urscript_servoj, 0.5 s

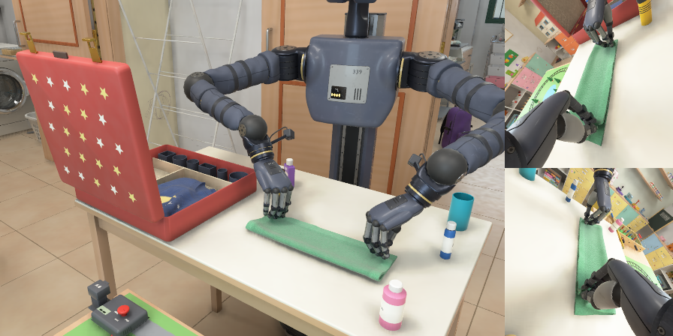R joints 80 38 -94 97 76 -44 8, 559 -68 27, 0 0 -100, 59 81 0, 0, tips 15 41 125, 21 54 126, 2 50 126, -12 47 122, -27 49 109. L joints 77 42 -87 73 107 -52 -43, 626 189 27, 0 0 -100, -43 90 0, 0, tips 14 -39 125, 21 -52 126, 7 -53 126, -13 -47 121, -28 -49 110. Torso joints 583. Base. Camera 1435 230 533, -85 -36 -38, -39 92 0
servoj([1.3958, 0.6704, -1.6413, 1.6894, 1.3246, -0.7681, 0.1419]) # right
rq_move(255) # right
set_thumb([0.015, 0.041, 0.125]) # right
set_index([0.021, 0.054, 0.126]) # right
set_middle([0.002, 0.050, 0.126]) # right
set_ring([-0.012, 0.047, 0.122]) # right
set_little([-0.027, 0.049, 0.109]) # right
servoj([1.3467, 0.7381, -1.5156, 1.2803, 1.8652, -0.9141, -0.7520]) # left
rq_move(255) # left
set_thumb([0.014, -0.039, 0.125]) # left
set_index([0.021, -0.052, 0.126]) # left
set_middle([0.007, -0.053, 0.126]) # left
set_ring([-0.013, -0.047, 0.121]) # left
set_little([-0.028, -0.049, 0.110]) # left
set_torso([0.583])
set_base([0.000, 0.000, 0.0000])

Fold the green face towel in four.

servoj([1.3916, 0.6755, -1.6427, 1.6928, 1.3217, -0.7656, 0.1417]) # right
set_thumb([0.017, 0.055, 0.116]) # right
set_index([0.021, 0.049, 0.122]) # right
set_middle([0.004, 0.053, 0.124]) # right
set_ring([-0.013, 0.056, 0.123]) # right
set_little([-0.030, 0.060, 0.110]) # right
servoj([1.3474, 0.7419, -1.5239, 1.2802, 1.8709, -0.9082, -0.7573]) # left
set_thumb([0.017, -0.054, 0.117]) # left
set_index([0.021, -0.047, 0.123]) # left
set_middle([0.005, -0.055, 0.124]) # left
set_ring([-0.014, -0.057, 0.122]) # left
set_little([-0.029, -0.059, 0.111]) # left
set_torso([0.585])
set_base([0.000, 0.000, 0.0001])
